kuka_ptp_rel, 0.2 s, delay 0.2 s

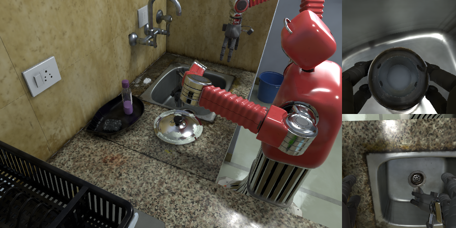R joints 2 147 20 120 -36 70 124, 389 -266 1060, 0 0 -100, 0 100 0, 126, tips 18 -74 147, 18 74 147, -18 74 147, -18 -74 147. L joints 102 -6 -109 75 -107 61 -19, 600 -156 798, 43 -15 -89, -31 -95 1, 55, tips 18 35 146, 18 -36 146, -18 -35 146, -18 34 146. Torso joints 322. Camera 192 880 1607, 31 -69 -65, -91 -42 3

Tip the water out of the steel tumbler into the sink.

L: PTP_REL {A1 1.04, A2 0.22, A3 2.39, A4 -0.42, A5 5.69, A6 5.34, A7 3.10}
L: GRIP(40.1)
